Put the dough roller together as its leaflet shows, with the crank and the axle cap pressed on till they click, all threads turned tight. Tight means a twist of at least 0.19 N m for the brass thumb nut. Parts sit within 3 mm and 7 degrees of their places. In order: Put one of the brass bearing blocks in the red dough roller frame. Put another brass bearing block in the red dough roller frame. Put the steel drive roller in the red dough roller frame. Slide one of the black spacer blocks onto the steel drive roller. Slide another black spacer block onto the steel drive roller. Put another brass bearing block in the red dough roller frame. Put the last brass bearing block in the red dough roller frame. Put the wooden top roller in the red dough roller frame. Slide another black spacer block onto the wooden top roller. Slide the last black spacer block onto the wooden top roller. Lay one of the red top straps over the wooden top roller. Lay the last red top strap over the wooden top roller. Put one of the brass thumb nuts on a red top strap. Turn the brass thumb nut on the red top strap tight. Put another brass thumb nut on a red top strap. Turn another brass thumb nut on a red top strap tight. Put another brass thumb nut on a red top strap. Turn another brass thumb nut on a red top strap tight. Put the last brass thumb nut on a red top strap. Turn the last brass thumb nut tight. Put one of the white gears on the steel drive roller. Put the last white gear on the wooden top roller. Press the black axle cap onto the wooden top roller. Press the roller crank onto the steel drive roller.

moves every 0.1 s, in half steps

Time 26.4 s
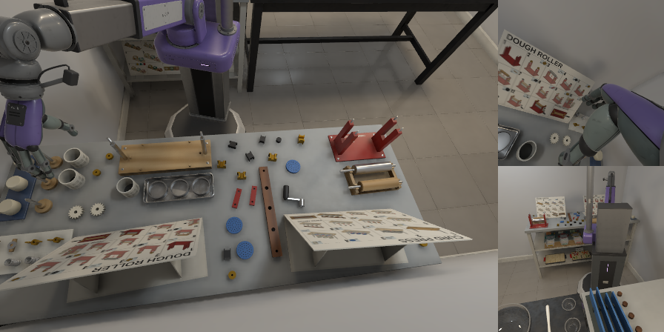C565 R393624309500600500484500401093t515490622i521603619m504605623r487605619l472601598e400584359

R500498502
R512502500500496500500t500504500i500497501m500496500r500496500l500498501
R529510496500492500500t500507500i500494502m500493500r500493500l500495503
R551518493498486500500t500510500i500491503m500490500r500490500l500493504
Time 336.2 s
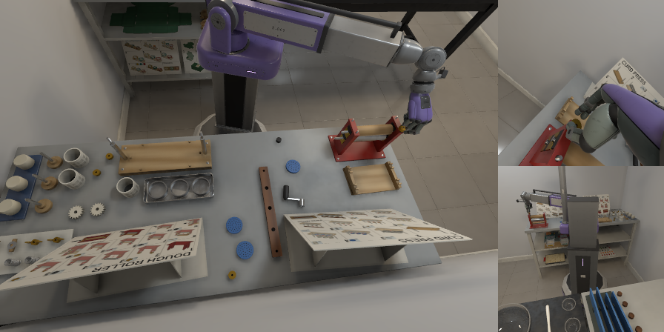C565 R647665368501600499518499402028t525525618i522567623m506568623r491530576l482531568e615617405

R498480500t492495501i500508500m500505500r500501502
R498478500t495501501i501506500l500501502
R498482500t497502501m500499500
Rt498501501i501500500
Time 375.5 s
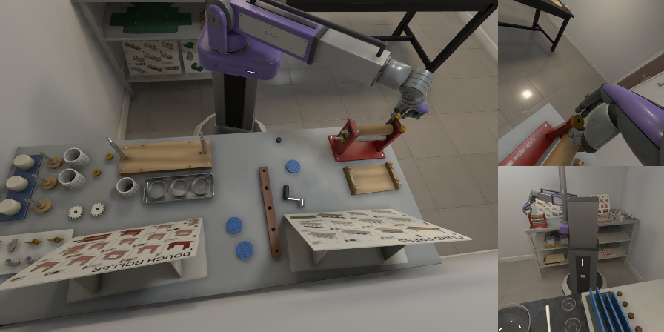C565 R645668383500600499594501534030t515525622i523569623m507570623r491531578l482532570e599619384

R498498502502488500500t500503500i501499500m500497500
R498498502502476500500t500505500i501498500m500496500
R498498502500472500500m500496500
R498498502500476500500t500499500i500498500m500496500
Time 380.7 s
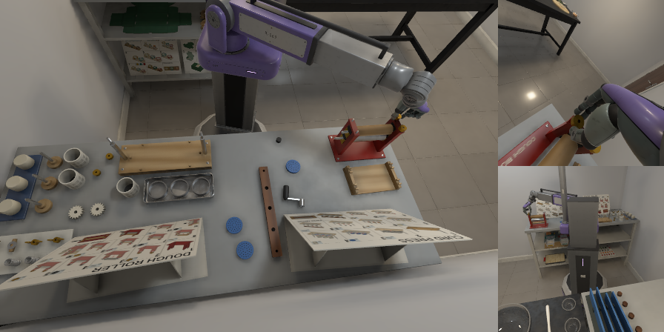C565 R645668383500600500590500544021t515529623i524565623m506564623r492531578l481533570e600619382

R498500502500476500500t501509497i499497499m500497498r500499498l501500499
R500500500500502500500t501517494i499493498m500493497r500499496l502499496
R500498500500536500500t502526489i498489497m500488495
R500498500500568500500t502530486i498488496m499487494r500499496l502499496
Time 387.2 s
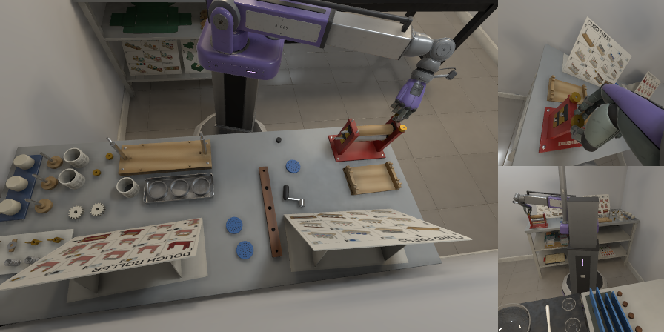C565 R645668382501600500459501409017t515530621i524562622m507561622r492528566l483531557e630619416

R497496495500578502500r500500497
R497496495500544502500
R497496495500516502500
Rt504522491i499492497m500491496
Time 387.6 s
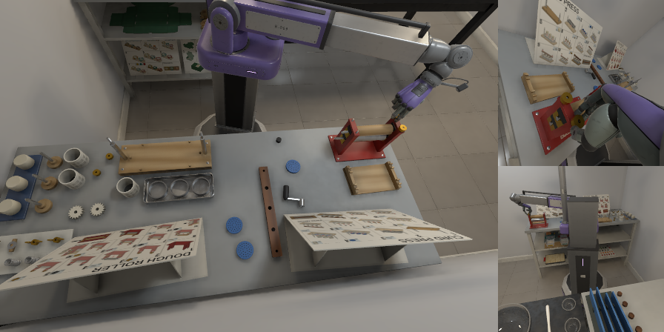C565 R645668382500600500423500437017t515530621i523562622m506561622r492528564l483531556e639619411

Rt504524490i499491497
Rt504525489i499490497m500490495
R497496495500498500500t502513496i499495499m500495498r500500499
R497496495500492500500t500499500i499500500m500500501r500500501
R497496495500478500500i500501500m500501500r499500500
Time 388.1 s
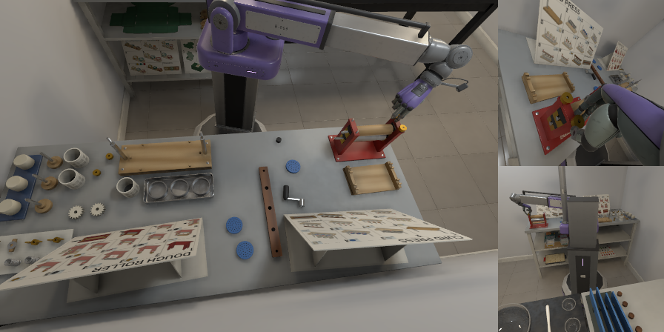C565 R645668382500600500424500435019t515529622i523563622m506562622r493528564l483531556e639619411

R499496496500458500500i500501500r500500499
R500498498500434500500t500501499i500502500m500501499r500500499
R500498500500412500500t500501499i500502500m500501499
R498498500500398498500t499499499i500502500m500503500
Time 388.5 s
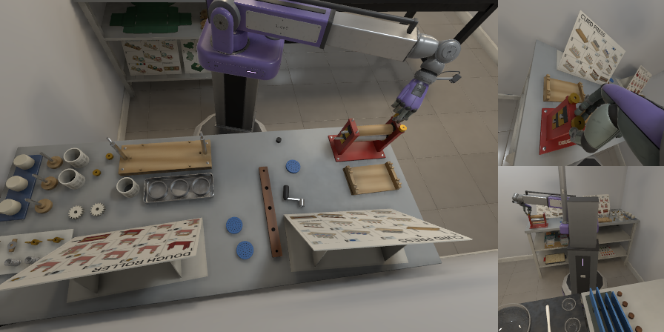C565 R645668382499600501459500409022t515527621i523565622m506563622r492528564l483531557e629619416

R498498500498392498500i500501500
R498498502498392498500t499499500i500499500
R500498502500392498500
R498496502500392498500i500499500m500501500r500500501l500500501
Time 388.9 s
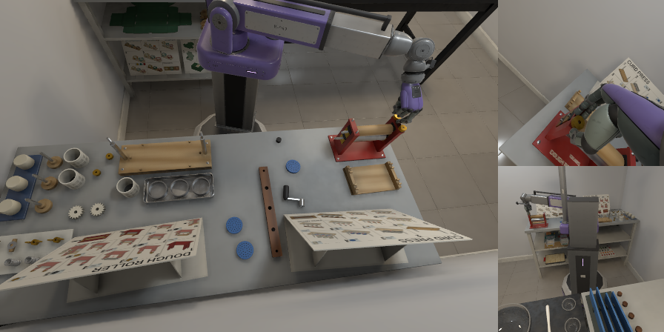C565 R645668382499600500534501406025t514525621i523564622m506565622r492528564l483531557e609619415

R498496502500392498500i500502501m500503501r500500503l500500506
R496498501500390498500t500501501i501503501
R498498500503392496500i501504501m500503501r499502508l500500508
R498496500503392496500r499501506l500500504
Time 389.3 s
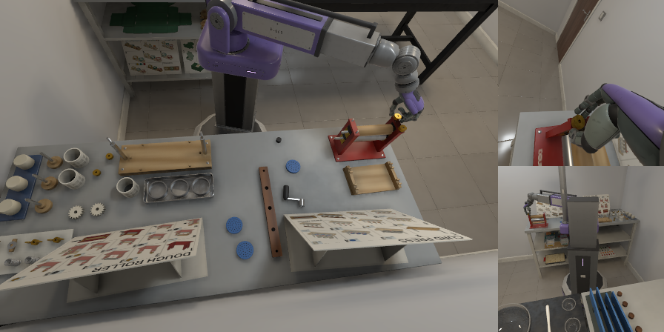C565 R645668383498600499590502457028t514525622i524567623m506568623r492529570l483531562e597619403

R498496500503392496500i500502500m501501500r499501505l500500505
R496496501502402498500r500501503l500500504
R496496501502420498500r500501503l500500504
R498496500502446498500r500501502l500501502
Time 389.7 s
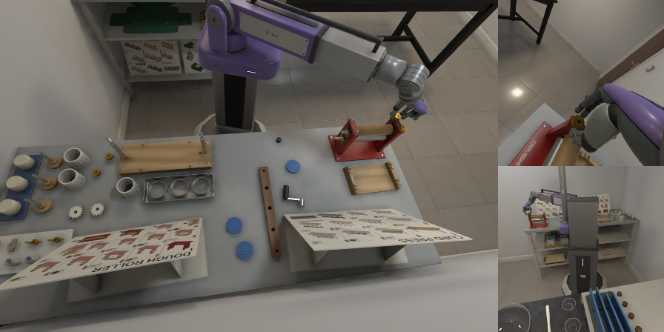C565 R645668383499600499597501523029t514526622i524569623m507569623r492530576l482531568e598619387

R498498500r500501502l500501502
R498498500502494500500
Rl500501502
R498498500
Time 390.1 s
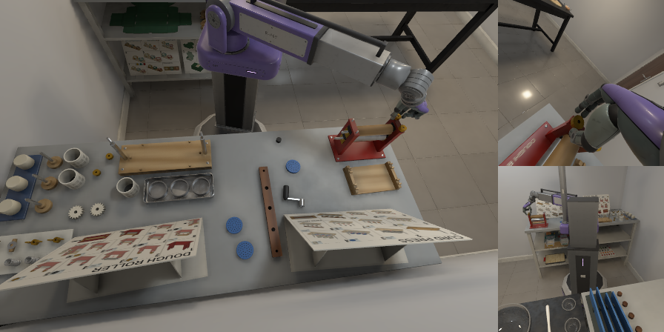C565 R645668383500600499594500534029t514525622i524569623m507569623r492531578l482532570e599619384

R498498500500498500500t501503500i500498500m500498500
R498498500500488500500t501506500i500495500m500495500
R498498502500478500500i500495500m500495500
R496500501500472500500t500502499i500497500m500499500
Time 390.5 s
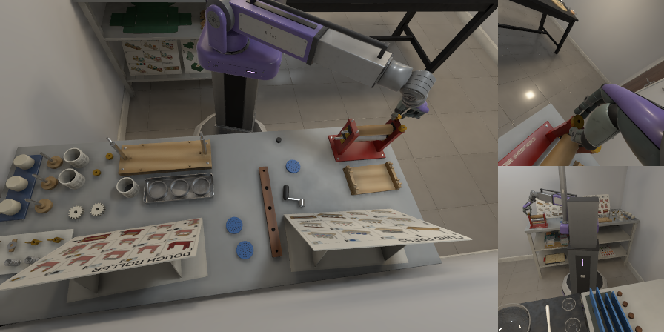C565 R645668383500600499591501541022t515528623i524565623m507565623r492531578l482532570e600619383

R498500502502476500500t501509497i500497499m499498499r500500498l501500499
R500498500502502500500t502519493i499492498m499493497r500499496l501499497
R500498500500534500500t503528488i498487496m499487494l501499496
R500498500498568500500t503531486i498486496r500499496l502499496
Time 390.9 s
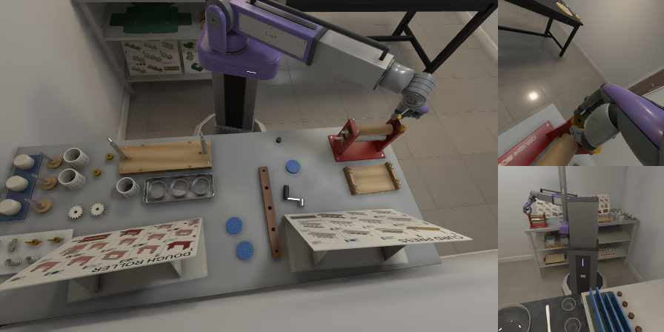C565 R645668383499600500592501540017t516530621i524563623m506563622r492531575l482531567e600619382

R502498500498594500500t503531485i498485495m500487494r500499496l502500496
R500498500498612500500m500488495r500499496l501500496
R502498500498620498500t504530486r500499496l501499496
R500496498498624498500t504529487i497486496m499489495r500499496l501499496
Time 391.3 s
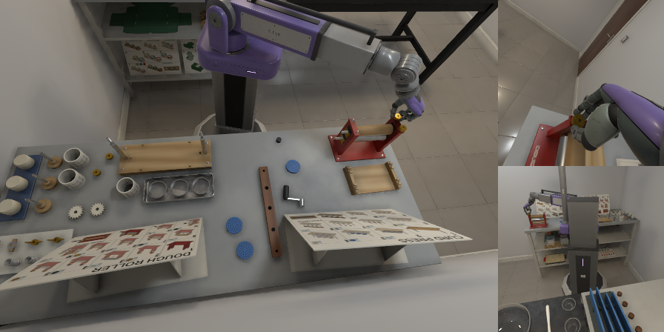C565 R645668383498600501598502478016t515531621i524562622m506562621r492530572l483531563e596619400

R500496498496624497500t504527488i497488496m499490496r500499496
R501498496496624499500t504523491i497489497m500492497r500499496l500500498
R501496494496624499500t503520492i498491498m500493498r500499496
R499496494496626499500t503519493i499492498m500494498r500500496l500501499
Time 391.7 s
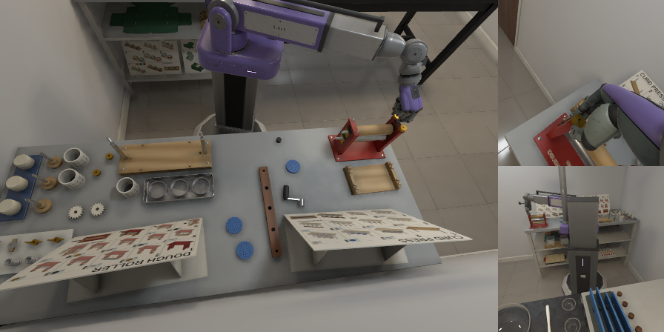C565 R645668383500600501536501407017t515530622i523563623m506562622r492528567l483530558e608619415

R497498494496626499500t502518494i499493498m500495498l500501499
R497498494498626502500t502516495i499494499m500496499
R495496495498622502500t502516495i499495499m500497499r499500497
R495496495498604502500t503521492i499493498m500495498
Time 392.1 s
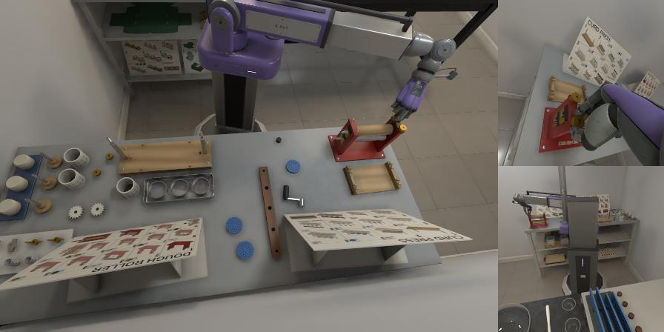C565 R645668382501600501459501409018t515529622i523562623m506562622r492528565l483531557e631619416

R495498495500578502500t503520493
R495496495500544502500t503518494i499494498m500495498r500501498
Rt503521492i499493498
Rt504523491i499492498m500493497
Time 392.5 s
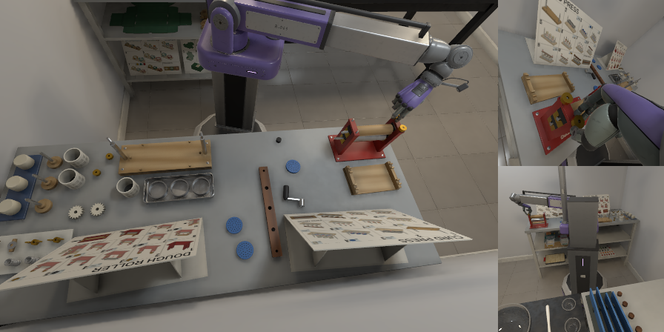C565 R645668382500600500423500437018t515529622i524562622m506562622r492529564l483531557e639619411

Rt504525490i498491498m500492497
hold
hold
R495496495500494500500t502514495i499495498m500496498r500500499
R495498495500486500500t500501500i500499500m500499500r500500499l501500500
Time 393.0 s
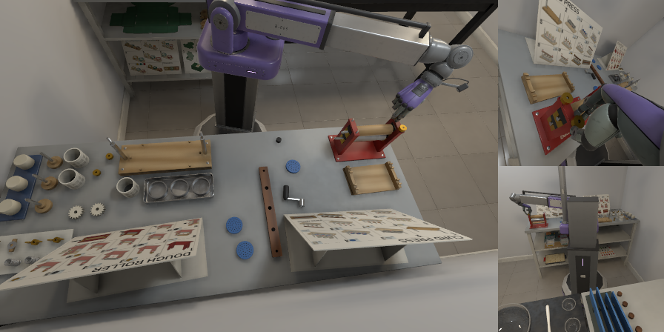C565 R645668382500600500424500435018t515529622i523562623m506562622r492529564l483531557e639619411

R495498495500468500500t500499500i501501500m500501500r499500500l499500500
R496498497498448500500r499500500l499500500
R498498500498424500500t500501499i500502500m500502500r500500499l500500501
R500498500500402500500m500502500r501500500l501500500
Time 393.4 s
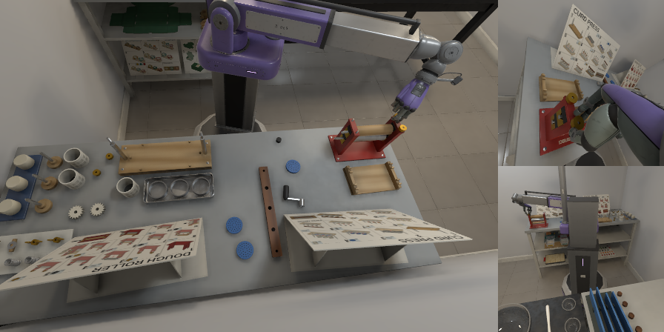C565 R645668382499600500444500417022t515526622i524562623m506563622r492529564l482531556e631619415

R500496500500394498500t500498499i500504500m500504500
R498496500498392498500
R498498500498390498500t499498500
R498498502500390498500i500501500m500501500r499500502l500500502
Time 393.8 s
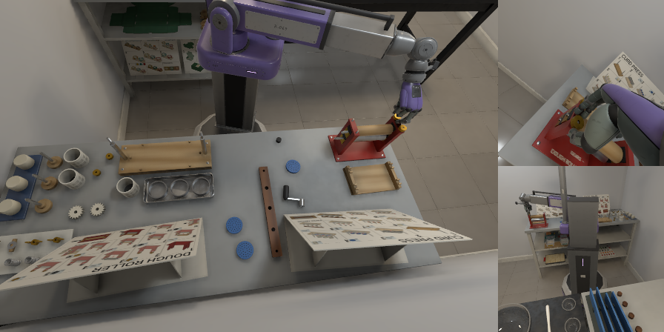C565 R645668382498600500525501403028t515524622i524566623m506567622r493529564l483531556e611619416

R498498502501392496500t500501500i500502500m500502500r499501507l500500504
R498496502501392496500i500502500r499501506l500500509
R498496502501392496500i500502500m500502501r500500503l500501510
R498496500500390498500r500501507l500501508
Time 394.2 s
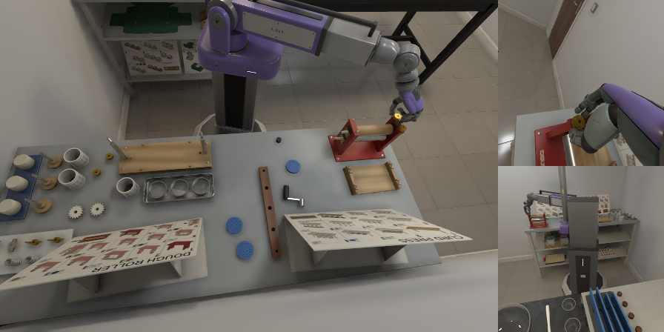C565 R645668383498600500585501448029t515525622i524569623m506569622r492530571l482531564e598619405

R496496499502392498500l500501506
R496496499503396496500r499501503
R498496500503410496500r499501502l500501502
R498496500502432498500
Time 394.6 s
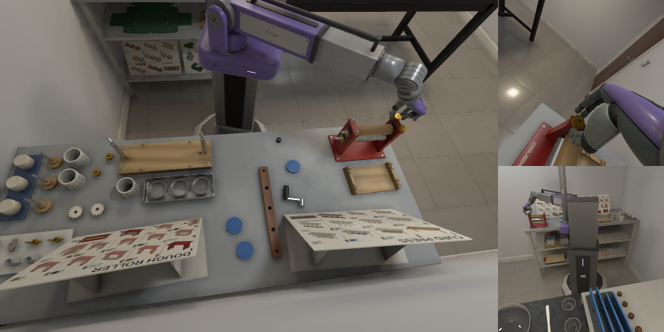C565 R645668383499600499598501518029t515525622i524569623m506570623r491531577l481532570e597619389

R498496500502462498500
hold
R496498501502496500500
R498498502
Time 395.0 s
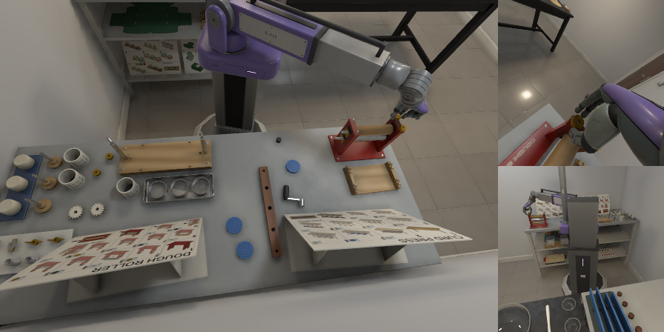C565 R645668383500600500594500534029t515525622i524569623m506570623r491531578l481532570e599619384

hold
R498498500500496500500t500503501i500497500m500496500
R498498502500484500500t500504501i500496500m500494500
R498500502500474500500t500504500i500496500m500494500
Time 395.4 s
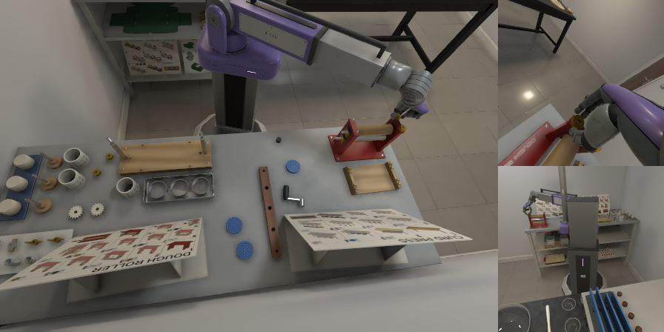C565 R645668383500600500593500537026t515527622i524567623m506568623r491531578l481532570e600619383

R498500500500470500500t500502499i500499500m500499499
R498498500500486500500t501508497i500498499m500497498r500500499l501500499
R498498500500512500500t501517494i499493498m500493497r500499496l502499496
R500498500500540500500t502525490i498489497m500489495
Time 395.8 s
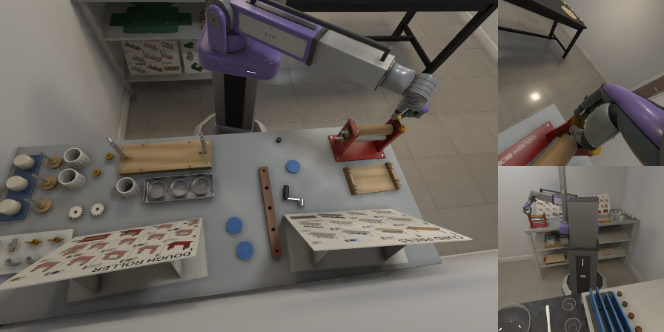C565 R645668383500600500589500546018t516530621i523563622m506563622r491531577l482532569e601619381

R500498500500562500500m499489496r500499496l502500496
R500496500500580500500t502521492i499493498m499490496r500499496l502500496
R500496498498590500500t502523491i499492498m499489496r500499496l501500496
R502498498498594498500r500499496l501499496
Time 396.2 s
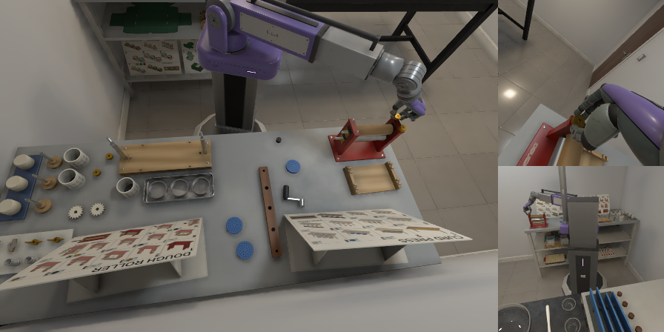C565 R645668383499600501600501495017t516531621i523562622m506563622r491530572l483531563e596619393

R500498498498596498500r500499496l501499496
R501498496498596500500i499493498r500499496l501500496
R501498496498596500500r500499496
R499498496496598499500t503522491i499494498m500490495r500500496
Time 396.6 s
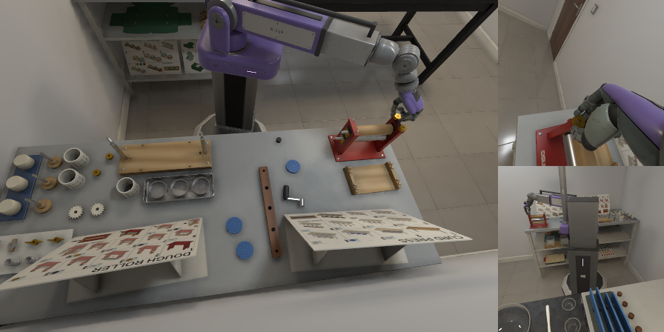C565 R645668383500600501575501434016t514531621i523561622m506563622r492528568l484531558e599619408

R499498494496596499500
R499496494498596502500t507520492i499495499m500490496r500500497
R497496494498596502500
R495496493498598502500t511521492r500500497
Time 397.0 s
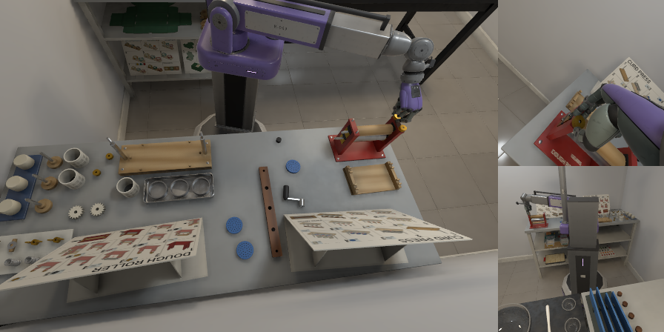C565 R645668382500600501517501401016t509531621i524561622m507563622r492528566l484531557e613619417

R495496493498598500500t512520492
R499498494500598502500t513519493m499493497
R501498496500598502500t515516495i498496499m499497499
R501496494500588502500t509511497i499498499m500500499
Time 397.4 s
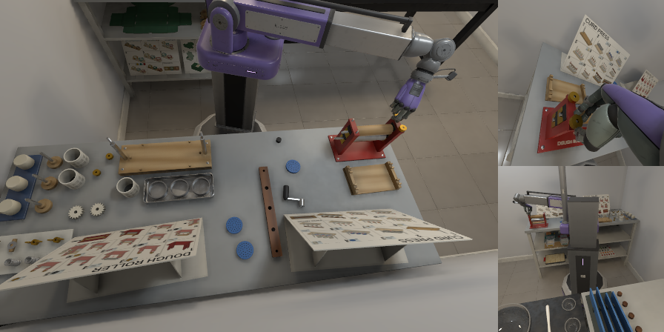C565 R644668382500600500450500414013t507532620i523562622m506558621r492528565l484531557e630619416

R503496494500570502500t509508498i500499499m500501500
R501496492500548502500t509506499i500500499m500501501
R499496494500524500500t509508498i500499500m500498500
R499498494500508500500t510514496i499496500m500494498l500500501
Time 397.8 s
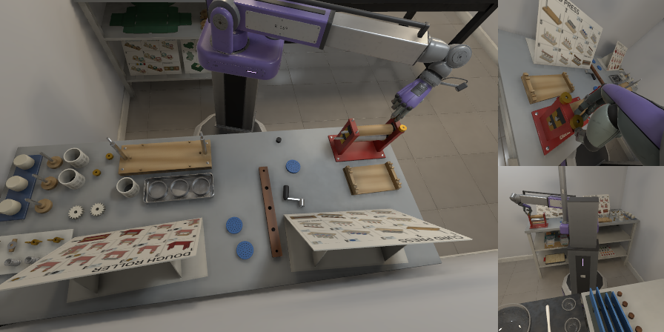C565 R644668383500600500423500436016t507532621i524563622m506562622r492528565l484531557e639619411

Rt510517494i499494499m500493497
hold
R499498494500500500500t508512496i499497499m500496498
R501498492500494500500t503504499i500499500m500499499r500500499l501500500
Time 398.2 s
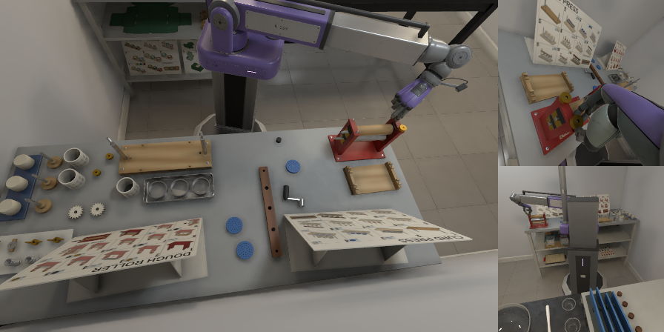C565 R644668382500600500423500436014t506532620i523562622m506560621r492528565l483531557e639619411

R503496492500484500500t500499500i500501500m500501500r500500501l501500500
R503496492500468500500r500500501l501500500
R503498494500448500500t502500500i500502500m500501500r500500499l500500501
R500498498500422498500t503500500i500502500r500500499
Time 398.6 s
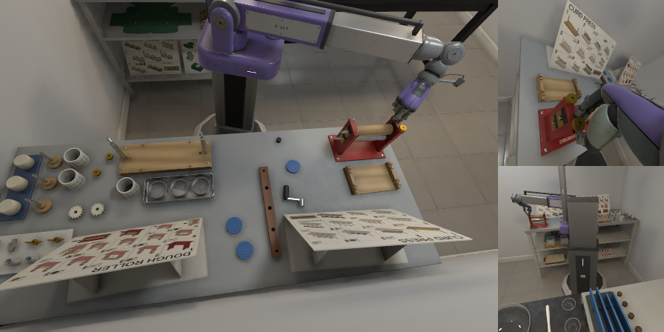C565 R645668381499600500445500417020t504528621i523563622m506563622r492528566l483531557e635619413

R500498500500402498500t503499500i500504500m500503500
R498498502500394500500t502498500m500504500
R498498502500390500500t501499499i500501500
R498498502500388498500m500501500
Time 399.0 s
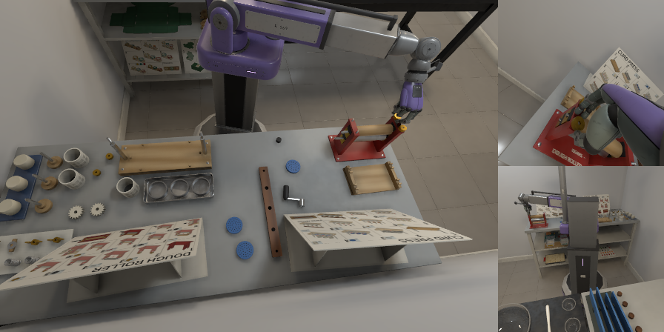C565 R646668382498600500518501402026t507526620i523566622m506567622r492528566l483531557e616619417

R498498502501390496500
R496498501501390496500t502500501i500501501m500501501r500500503l500500502
R496498501500394498500
R498496502501410496500m500501500l500500502
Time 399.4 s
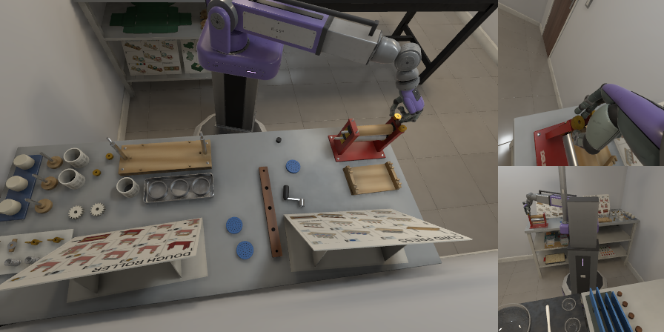C565 R646668383498600499576501435027t508526621i523567623m506567622r492528568l483531558e600619409

R498496500501432496500t502500501i500501500r500501504l500500506
R498498500502462498500t504500501i500502500m500501500r499502506l500501508
R498498500502484498500
Rt503500500m500501501r500501503l499501505
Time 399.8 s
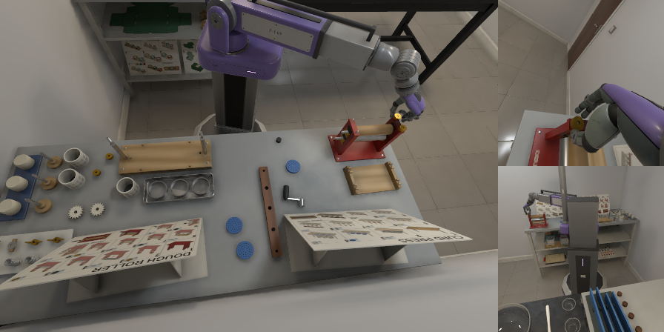C565 R646668383500600499593500463028t512525622i523569623m506568622r491530575l483531566e596619402

Rr500501502
hold
Rt502505500i500496500m500497500r500501502l500501504
Ri500494500m500495500l500501503
Rt502500500i500494500m500495500
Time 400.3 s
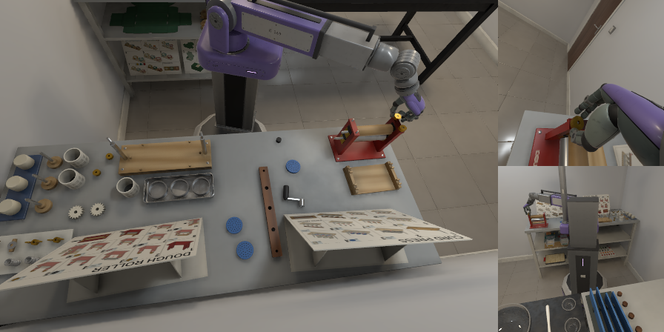C565 R646668383500600500593500463026t514526622i523567623m506567623r491531578l482532569e596619402

R498500500i500494499m500495500
Ri500495499m500495500
Ri500496499m500495500
Ri500502501m500494500
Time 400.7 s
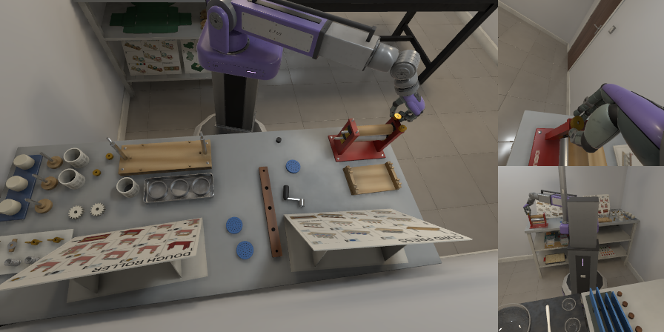C565 R646668382500600500593500463021t515525622i524560622m506561623r492532578l482532570e596619401

Rt501508498i499500500m500497498
Rt502520494i499493498m500492495r500499496l501499497
Rt503527490i498488497m499488493
Rt502521493i499491498m499489495r500499496l502499496
Rr500499496l502500496
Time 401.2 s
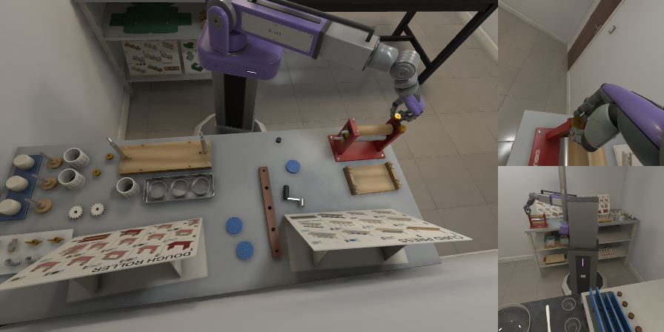C565 R646668383500600500593500463017t514528622i523560622m505560623r492531575l482531567e596620402

Rr500499496l502500496
Rt503521493r500499496l501499496
Rr500499496l500499496
R498498500500506500500
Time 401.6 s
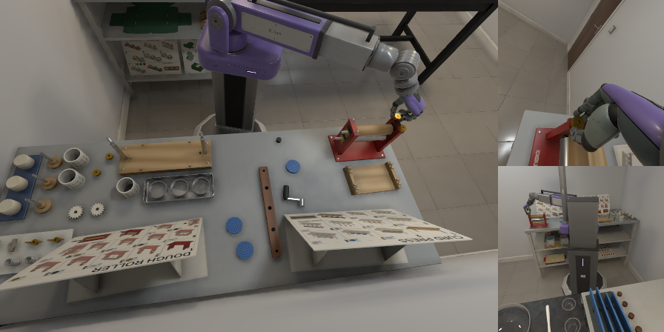C565 R646668383500600500593500463017t514528622i524560622m505559623r492529570l483530561e596619401

R498498500500530500500r500499496l500500497
R498498500500556500500
R498498498500570500500t504523491i498491497m500489495r500500496l501501498
R498498498500572500500t507526490i498490497m500487494r500500496
